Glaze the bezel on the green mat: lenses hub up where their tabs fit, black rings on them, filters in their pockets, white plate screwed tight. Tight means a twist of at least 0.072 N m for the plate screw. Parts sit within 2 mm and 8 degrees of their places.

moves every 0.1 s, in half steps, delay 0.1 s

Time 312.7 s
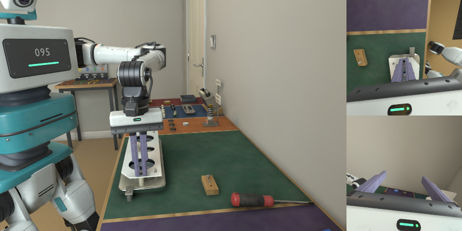C517 R455472332600507506506489401128e374537303 L479582393500600500402500480017e486509467

hold
hold
hold
hold
L502482500498494500500
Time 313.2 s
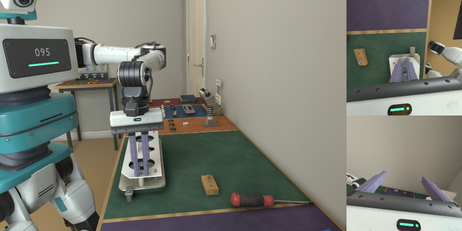C517 R455472332600507506506489401128e374537303 L479582393500600500402501479014e485509467

L506466498498488500500
L514468496500470500500
L520478494500452500500e500484494
L524488493498444500500e498486498
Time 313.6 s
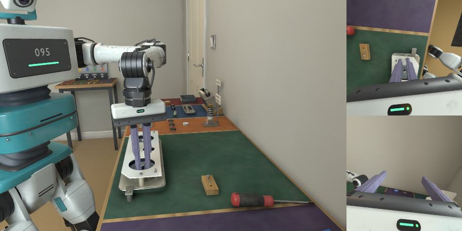C517 R455472332600507506506489401128e374537303 L482576392500600500409500458014e486506467

L526494493498442500500
L526496493498440500500
L524498493498440500500
L524500495498440500500
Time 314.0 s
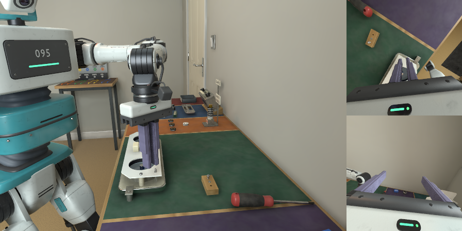C517 R455472332600507506506489401128e374537303 L487575390501600498437499422014e485505467

L524498497498442500500
L524498497498442500500
L526498497500440500500e496496496
L524498497500440500500e498492494
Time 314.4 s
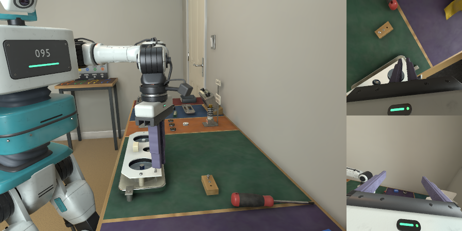C517 R455472332600507506507489401128e374537303 L493574390501600498478498402014e485505466

L524498497498442500500e500496498
L524500499498442500500
L524500499498440500500
L524500499498440500500
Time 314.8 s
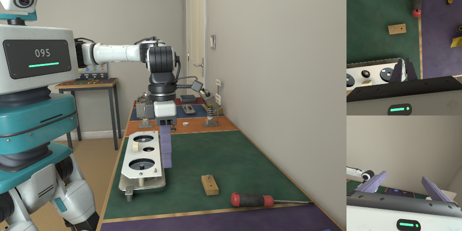C517 R455472332600507506506489401128e374537303 L498574390502600497524497403014e485505466

L524500501498440500500
L524500503498442500500e498494498
L524500503500442502500
L522498501498440502500
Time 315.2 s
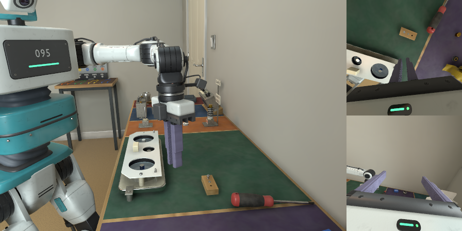C517 R455472332600507506506489401128e374537303 L503574390502600498564497423014e485505465

L520500502498440502500
L522502503498440500500
L522502503500442500500
L522500505500442502500
